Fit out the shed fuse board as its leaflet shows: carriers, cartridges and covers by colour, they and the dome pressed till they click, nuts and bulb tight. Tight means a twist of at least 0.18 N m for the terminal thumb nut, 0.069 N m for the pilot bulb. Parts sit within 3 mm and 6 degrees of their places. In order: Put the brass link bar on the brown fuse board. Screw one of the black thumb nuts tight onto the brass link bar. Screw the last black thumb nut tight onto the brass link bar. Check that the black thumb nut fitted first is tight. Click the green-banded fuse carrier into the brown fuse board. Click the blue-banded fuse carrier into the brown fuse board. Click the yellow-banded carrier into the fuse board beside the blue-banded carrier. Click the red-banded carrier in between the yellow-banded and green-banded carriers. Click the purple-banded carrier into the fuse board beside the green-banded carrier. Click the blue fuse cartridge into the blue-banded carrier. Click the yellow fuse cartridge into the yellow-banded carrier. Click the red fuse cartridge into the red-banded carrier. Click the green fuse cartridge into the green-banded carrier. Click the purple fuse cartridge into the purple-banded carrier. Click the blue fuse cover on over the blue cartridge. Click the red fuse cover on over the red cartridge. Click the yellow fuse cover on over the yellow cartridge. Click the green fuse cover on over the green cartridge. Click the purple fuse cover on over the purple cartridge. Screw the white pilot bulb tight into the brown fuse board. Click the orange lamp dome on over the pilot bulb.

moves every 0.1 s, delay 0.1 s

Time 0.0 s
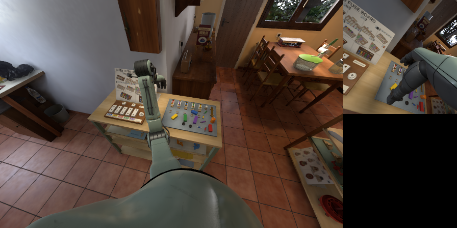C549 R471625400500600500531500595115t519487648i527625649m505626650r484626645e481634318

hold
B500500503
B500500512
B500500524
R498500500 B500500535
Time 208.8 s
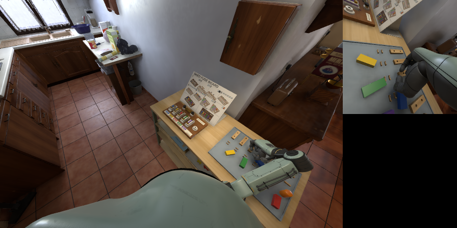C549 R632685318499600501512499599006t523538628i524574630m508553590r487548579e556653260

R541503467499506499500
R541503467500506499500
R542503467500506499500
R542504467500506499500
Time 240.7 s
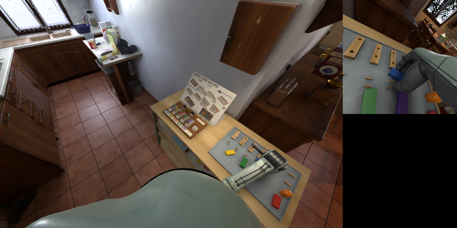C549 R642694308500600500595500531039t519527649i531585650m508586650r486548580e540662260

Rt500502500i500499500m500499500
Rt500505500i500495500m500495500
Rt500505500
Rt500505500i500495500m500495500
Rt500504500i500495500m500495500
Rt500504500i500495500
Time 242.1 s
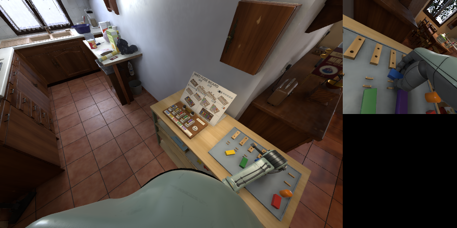C549 R642694308500600500595500531021t519536648i530576650m508576650r486548576e540662260

Rt503525492r500500497
Ri498487496r500501497
hold
Rr500501497
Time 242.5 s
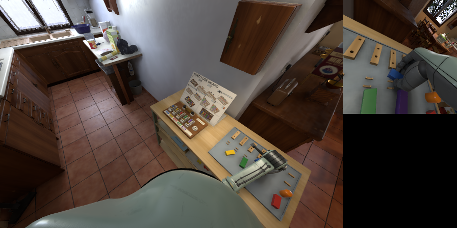C549 R642694308500600500595500531021t519535648i531576650m508576649r486549572e540662260

R500496500
R500491500r500501497
R500485500
R498480501500499500500t503522493i499488496m500490496r500501498
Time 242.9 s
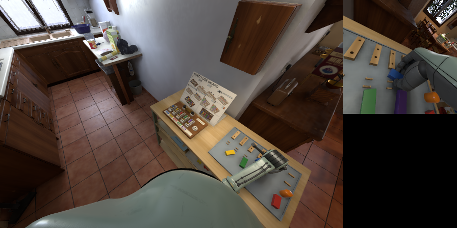C549 R642691308500600500595500531021t519535648i530576650m508576649r486550569e541662260

R490475509500495500500t502517495i499491497m500492497r500502499
R480475517500491500500
R470482526500487500500t502519495i498490497m499491497
R463491532500485501500t503522493i498489496m499490496
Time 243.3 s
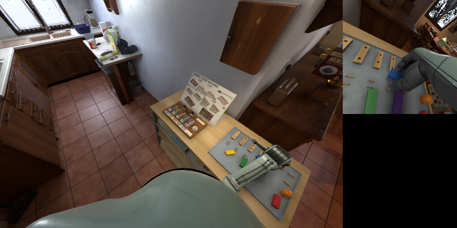C549 R636681313501600500592499540022t519535648i531576650m509576649r486552567e540662262

R461496534500484501500t503524492i498488496m499489495
R461498535500484501500t503525492i499487496m499488495
R460498535500484501500
R460498534500484501500
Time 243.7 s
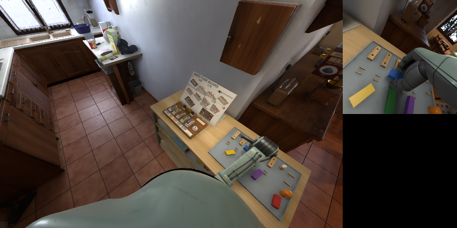C549 R619679328501600500580500560021t519535648i531576650m508576649r486552567e534663265

R460498535500484501500
R460497535500484500500
R460498534501484501500
R460498534501484501500
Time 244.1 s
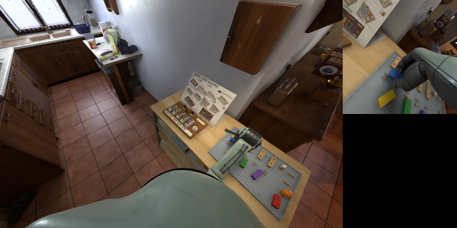C549 R601678344501600499563500578021t519535648i531575650m508576649r486552567e529664268

R460497535500484501500
R461497535500485501500t503522493i498488496m500490496
R461497535501485501500t503525492i498487496m500489496
R460498534501484500500
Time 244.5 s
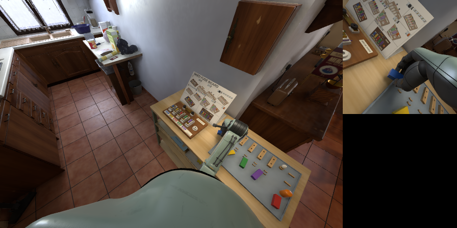C549 R583677359500600499543501590021t519535648i531575650m508576649r486552567e527663274

R460498534501484500500
R461497534500484501500m499488495
R461497534500484501500
R461498535501484501500
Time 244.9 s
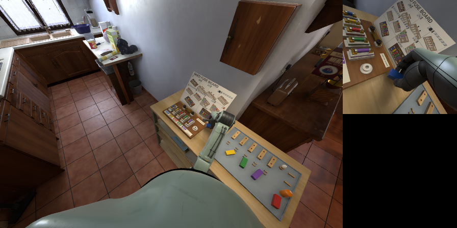C549 R566676374501600499519501598021t519535648i531575650m509576650r486552567e525661281

R461497534501485501500
R460497534501485501500
R460497534501484500500
R461497535501484500500
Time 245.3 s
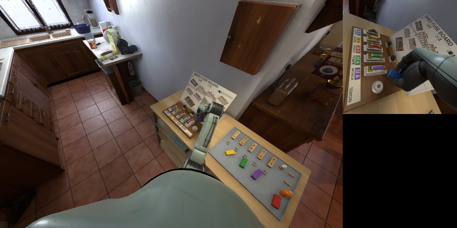C549 R548675389500600499495501600021t519535648i531575650m509576650r486552567e522656291

R461497535500485501500
R461497534500485501500
R461497534501484500500
R461497534501484500500
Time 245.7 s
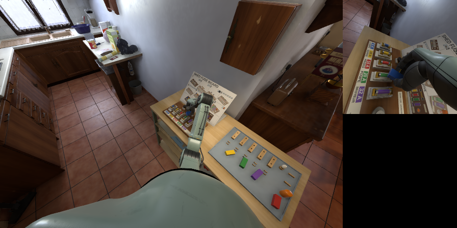C549 R530674404500600499472501596021t519535648i531575650m509576650r486552567e520649303

R461497535501485501500
R461497535501485501500
R462498534501485500500
R464500532501486500500
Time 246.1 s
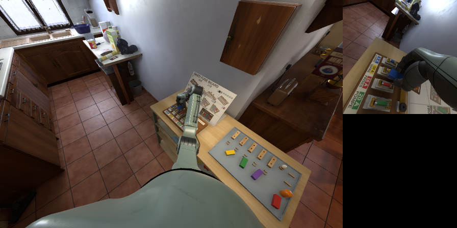C549 R513673419500600499450501586021t519535648i531575650m509576650r486552567e515637317

R472504525501489501500
R481509517502493501500
R492508508502496501500
R499503502501499500500t504525492i497487496
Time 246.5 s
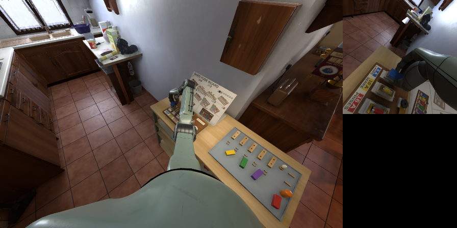C549 R501676429500600499437501578021t519535648i531575650m509576650r486552567e513628324

Rt504523493i497488496m499489495
Rt503517495i498490497m499492496
Rm499492497
hold
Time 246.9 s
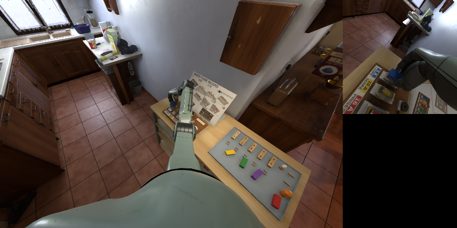C549 R502676429500600500437500578022t520535648i530576650m508576649r486552567e513628324

hold
hold
R499503501500499500500
R498507502500498500500
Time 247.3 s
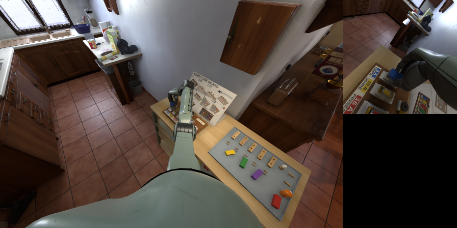C549 R502676429500600500437500578022t520535648i531576650m508576649r486552567e513628324

R498509501
R500508500
R500506500
R499504501
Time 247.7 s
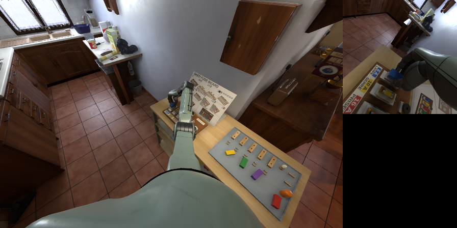C549 R501680430500600500436500577022t520535648i531576650m508576649r486552567e513628325

R498502502
R499502501
R500503500
R500504500t501519495
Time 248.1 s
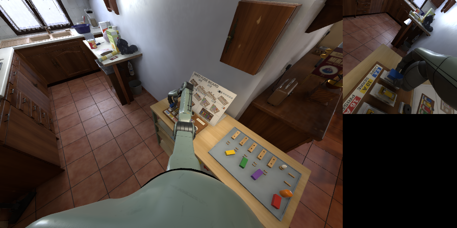C549 R501681430500600500436500577022t520535648i531576650m508576649r486552567e513627325

R500506500t501518495
R500507500
R500508500
R500508500t501519495
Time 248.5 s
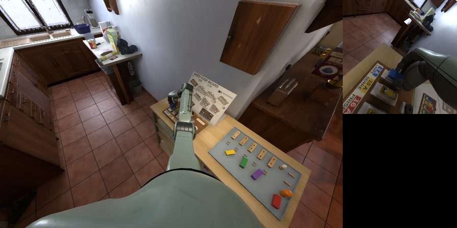C549 R501683430500600500436500577022t520534649i531575650m508575649r486552567e513627325

R500508500t501522494i499489497m500492497
Rt502525492i498488496m500491496
Rt502526492m500490496
hold
R500507500t501520494i499491497m499493497
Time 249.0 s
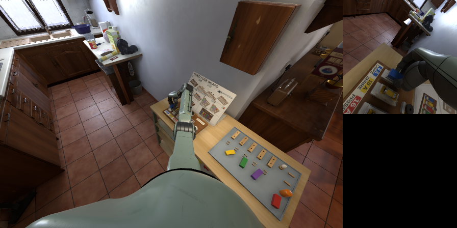C549 R501683431500600500436500577021t520534649i530575649m508575649r486552567e513628326

R500505500t500507498i500497499m500498499
R500502500t500499500i501500500m500501500
R500501500i500501500
R500500500m500501500
R500493499t500500499i499501500m500501500
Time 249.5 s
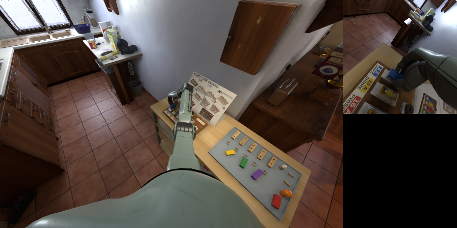C549 R501683430500600500436500577025t520532649i531576650m509576649r486552567e513628325

R501486499t500498500i500503500m500503500
R506480493500504500500t500494500i500509500m500508500r500498503
R512478485500509500500t500495500r500497507
R517484478500512500500i500506500m500506501r500497508
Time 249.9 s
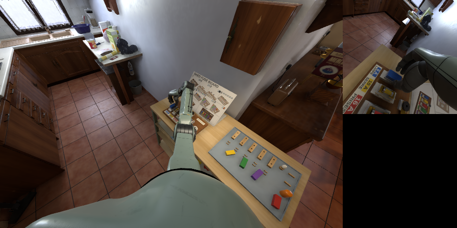C549 R503675427500600501441500581037t520528649i531584650m509583649r486550570e513633321

R522493473499514500500r500498508
R526499469499516500500r500499505
R528502466499517500500r500500504
R530503463499518500500
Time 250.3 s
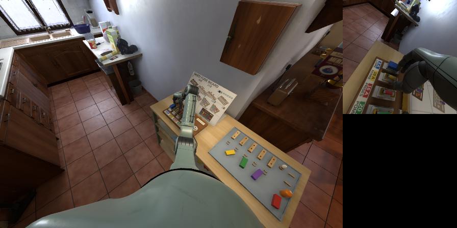C549 R514673414500600501461499592039t520527648i531585650m509585650r486548579e515646308

R530503462499519500500
R530503462499519500500
R530504463499518500500
R530504463499518500500
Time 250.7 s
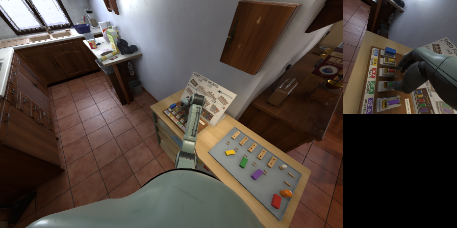C549 R525674399500600501485499599039t520527648i531585650m509585650r486549580e515654297

R530504463499519500500
R531503463499519500500
R530503463498518500500
R530503463498518499500
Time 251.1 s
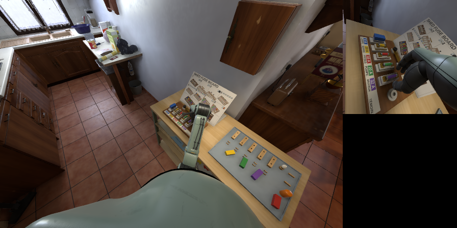C549 R540676381499600501517499599039t520527648i531585650m509585650r486549580e515663281

R530503463499519499500
R530504463499519500500
R530504463499519500500
R531503463499519499500
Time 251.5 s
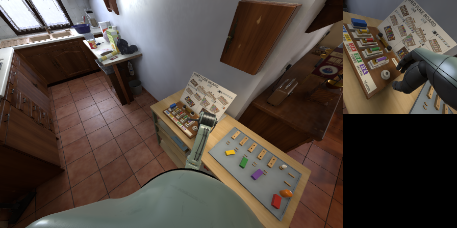C549 R552677367499600501540500591039t520527648i531585650m509585650r486549580e515666273

R531503462499519499500
R530503463499518500500
R530503463499518500500
R530503462499519499500
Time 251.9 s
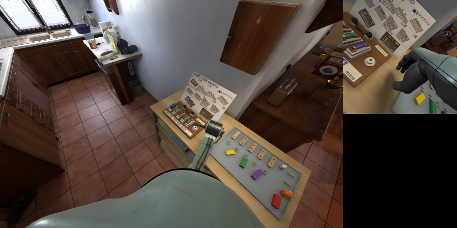C549 R566678349499600501567500574039t520527648i531585650m509585650r486549580e513669262

R530503463499519499500
R530504463499519500500
R531503463499519500500
R531503462499519500500
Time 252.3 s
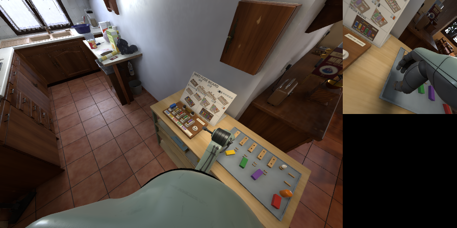C549 R580679333499600501585500553039t520527648i531585650m509585650r486549580e513670256

R530503463499519499500
R530503463499519499500
R530503463499519499500
R530503463499519500500
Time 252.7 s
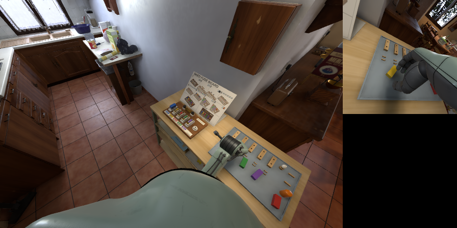C549 R593680316500600501596500526039t520527648i531585650m509585650r486549580e513670253

R530503463499519500500
R530503462499519499500
R530503463499518499500
R530502463499518499500
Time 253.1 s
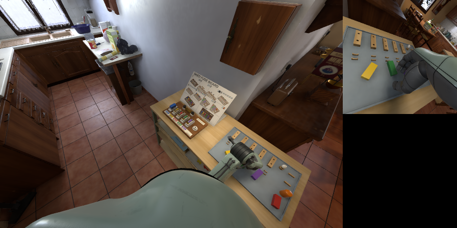C549 R606681300500600501600500499039t520527648i531585650m509585650r486549580e517670253

R531502462499519500500
R531503463499519500500
R530503463499519499500
R529503463499519499500
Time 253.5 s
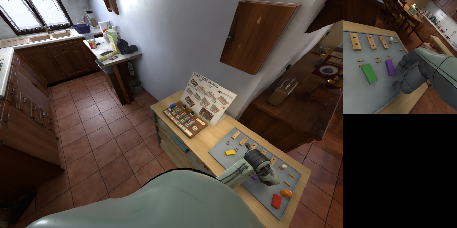C549 R619682284500600501596501471039t520527648i531585650m509585650r486549580e523668253

R530502463499519500500
R530503463499519500500
R530504463499519499500
R526503468499516499500
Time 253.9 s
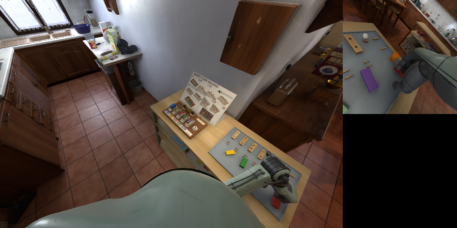C549 R632684268499600501583501445039t520527648i531585650m509585650r486549580e533666254

R514501483
hold
hold
hold
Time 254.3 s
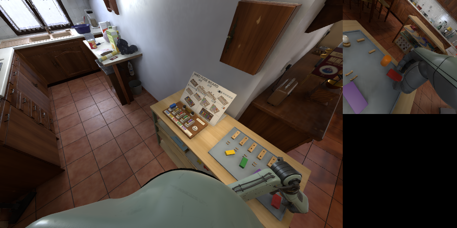C549 R635684263500600500579500439039t520527648i531585650m509585650r486549580e536665253

R506507493500504500500
R511513487500507500500
R508509490500505500500
R502503497
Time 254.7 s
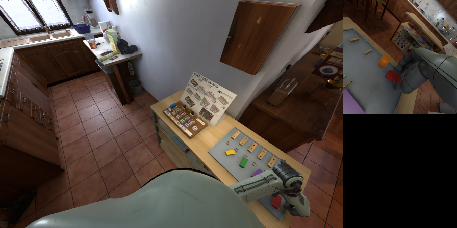C549 R638688260500600500575501434039t520527648i531585650m509585650r486549580e537664253

hold
hold
hold
hold
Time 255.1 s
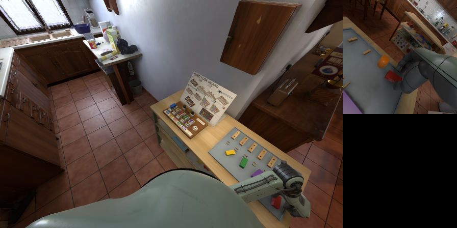C549 R638688260500600500575500434039t520527648i531585650m509585650r486549580e537664253

hold
hold
R500508500
R501517500
R501518500
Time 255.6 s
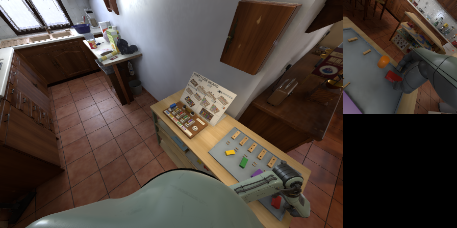C549 R638690260500600500575500434039t520527648i531585650m509585650r486549580e536665253

R501513500
R500507500
hold
hold
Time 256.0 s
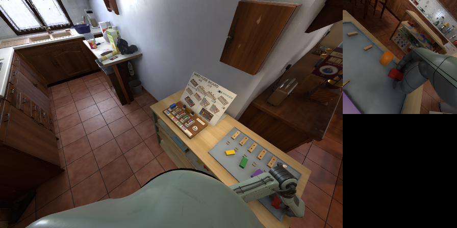C549 R639695260500600500575500434039t520527648i531585650m509585650r486549580e535665252

Rt500501500i500499500m500498500
Rt500504500i500496500m500495500
hold
Ri500496500m500495500
Rt499503500i500496500m500495500
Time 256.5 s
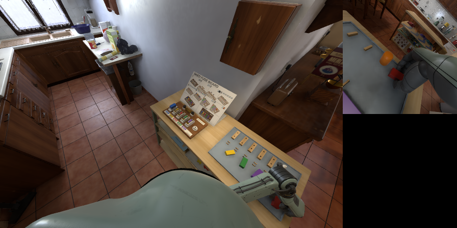C549 R639695260500600500575500434032t520530648i531582650m509581650r486549580e535665252

Ri500496500m500495500
Rt500503500i500496500m500495500
Rt500503500i500496500m500495500
Rt500499500i500496500m500500499
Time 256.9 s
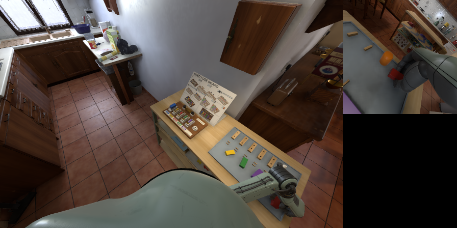C549 R639695260500600500575500434026t519532648i531578650m509576650r486549580e535665252

Ri500496500
Rt500505499i500499500m499496499
Rt502516497i499496499m499491498r500500497
Rt503525493i499492497m499487496
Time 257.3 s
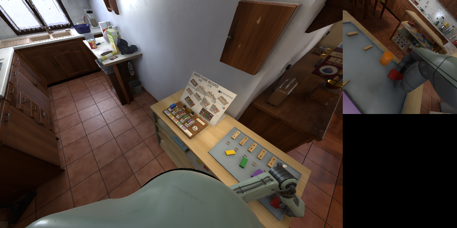C549 R639695260500600500575500434024t519531648i531575650m508575650r486549580e535665252

Rt503526492i498490496m499487495r500500496
Rt502526492i498488496m499486494r500500497
Rr500500497
Rr500500497
